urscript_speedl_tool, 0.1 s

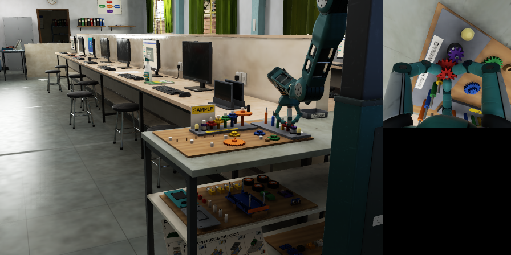R 444 418 1743, 2 100 0, -93 1 -37, 24, tips 0 -21 135, 18 10 135, -17 10 135. Base. Camera 1241, 0 24 97, 100 0 0

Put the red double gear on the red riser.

speedl(in_tool([0.000, 0.000, 0.000, 0.00, 0.00, 0.00]), a=5)
rq_move(239)
set_thumb([0.000, 0.000, 0.000])
set_index([0.000, 0.000, 0.000])
set_middle([0.000, 0.000, 0.000])
set_base([0.000, 0.000, 0.00])
